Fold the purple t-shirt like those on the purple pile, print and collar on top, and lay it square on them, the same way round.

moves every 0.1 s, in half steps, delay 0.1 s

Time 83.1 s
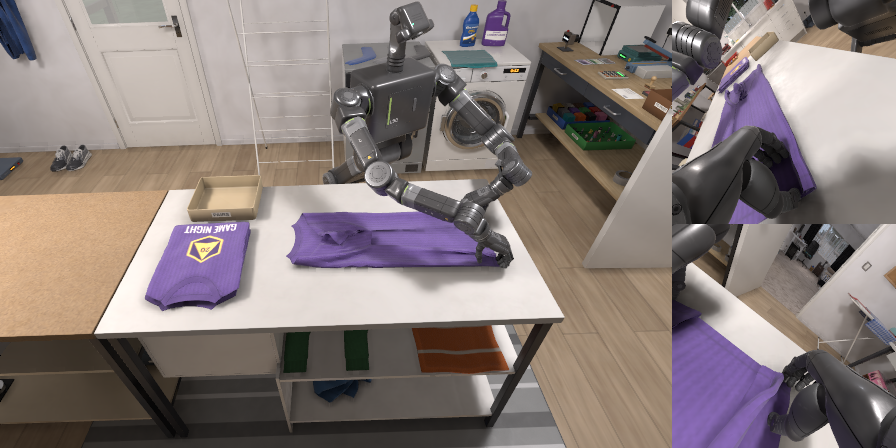C541 R619728465502600500600498502045t515517624i521577626m504577625r487578622l472579610e534679510 L619729521498600500600502500045t515483624i521423625m504423625r487422622l472420610e656691592

Rt501499500 Lt501500501
Li499499500
hold
R496508501t501502500i500499500r500496500l500497500 Lt501498500i500501500r500503500l500503500
Rt501509499i500495499m500498500r500494500l500494500 L498510502t501490499i500505500m500502500r500506500l500506500
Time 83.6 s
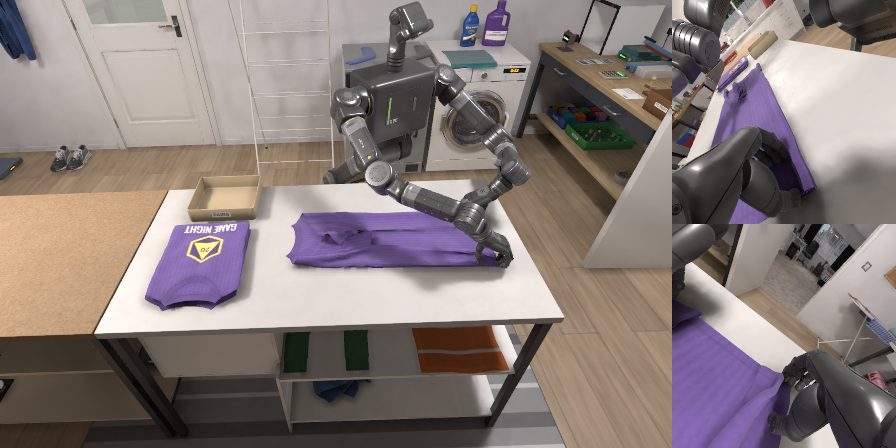C541 R619728465502600500600498502046t514516624i521577626m504577625r487578622l472579610e534679510 L619729521499600500600501500045t515483625i521423625m504423625r487422622l472420610e656691592

R494510501t502517497i500491498m500496499 L496510501t501483497i500509499m500504499
R494508501t502520496i500489498m500494499r500497500 L493510503t502479496i500510499m500506499r500504500l500504500
R492508500t501516496i500491498m500494499r500497500l500497500 L493508503t501483496i500510498m500506499r500504500l500504500
Rt501511498i500493500m500495500r500496500l500496500 L493508503i500508499m500506500r500505500l500505500
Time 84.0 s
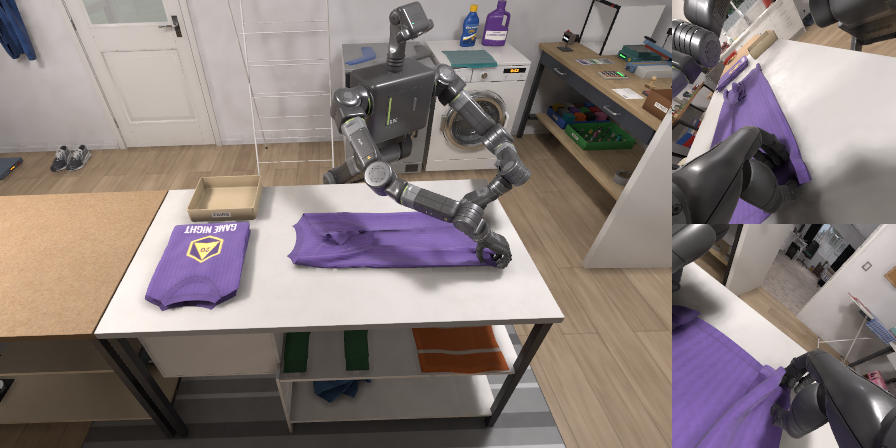C541 R619729465502600500600498502026t516530622i521569624m504573624r487572622l472574610e533679510 L618729521499600500600501500025t516469622i521430625m504427624r487428622l472426610e656692592

R494506501t500507499i499494500m500495500r500495500l500495500 Lt500493499i500508499m500505500r500505500l500505500
R494504501t500506499i499495499m500496500r500495500l500495500 L495506503t500496499i500506499m500504500r500504500l500504500
R492506500t500507498i500494499m500495500r500495500l500495500 L496506501t501494499i500507499m500505500r500504500l500504500
R494506501t500504499r500496500l500496500 L496508501t500495499i500505499r500504500l500504500
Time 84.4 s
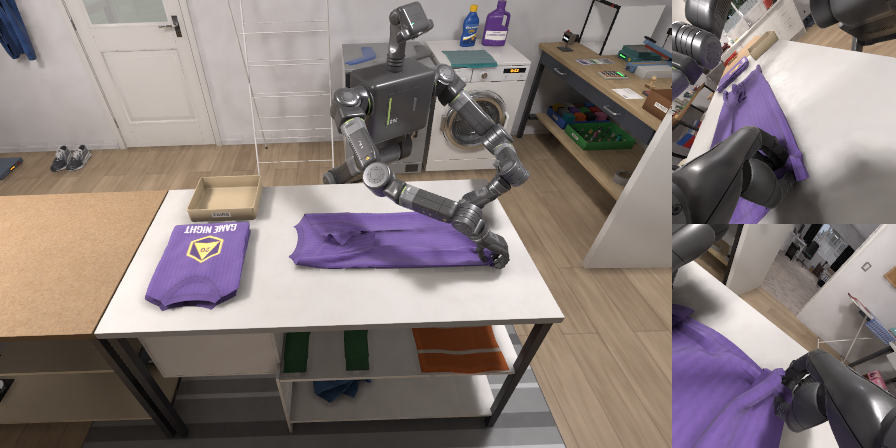C541 R618729465502600500600498502012t516539621i520563624m504567624r487566622l472568610e532680509 L617729521498600500600502500013t516462621i521436624m504432624r487434622l472432610e656692592

R494506501t500506498i500494499m500497500r500497500 L496506501t501492498i500505499m500505500
R492506500500500502500t500507498i500494499m500497500r500497500l500497500 L493506503i500505499r500503500l500503500
R492506500t501508498i500494499m500496500 L493508503t501491497i500506499m500505499
R492506500i500493499r500498500 L493508503500500500500t501491497r500502500l500502500
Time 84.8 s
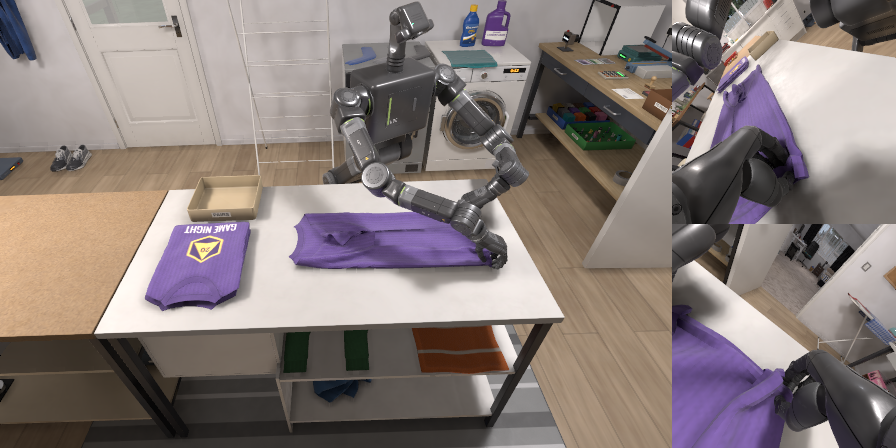C541 R617729465502600500600498502008t516540621i521561624m504564624r487562622l472564610e531680509 L617729521498600500600502500008t516461621i521440624m504436624r487438622l472436610e655692592

R492506500t501509497i499493498m500496499r500498500l500498500 Lt501490496i499506498m500504499r500502500l500502500
R492508500t500509497i499492497m500496499r500497500l500497500 L493508503m500503499r500502500
R492508500t500509497i500491497 L494508501i500506498m501503499l500502500
R492506500 L492508500t501490497
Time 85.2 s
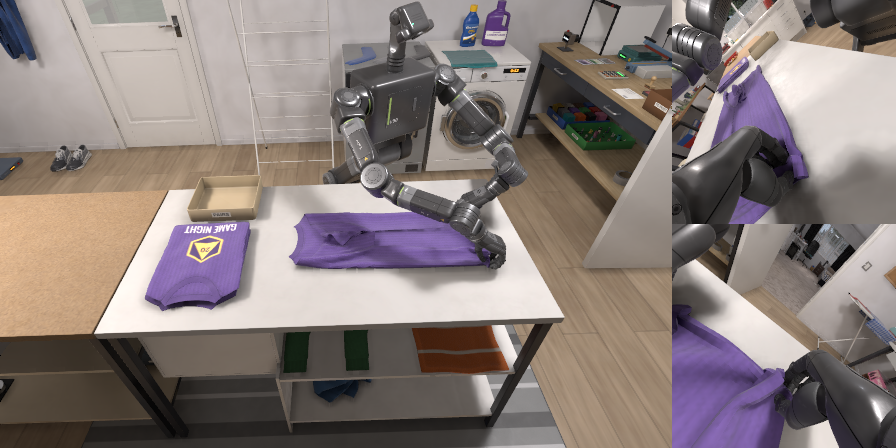C541 R616729465502600500600498502005t517541621i520561624m504561624r487559622l472561610e530681509 L616729521498600500600502500005t516460621i520441624m504438624r487441622l472439610e655692592

R492508500m500497500 L492508500
R492508500t500509497r500499500 L491508502m500503500r500501500
R492508500m500496499l500499500 L493508503t501489496i499507498
R489508502r500499500 L493510503m500504499r500502500
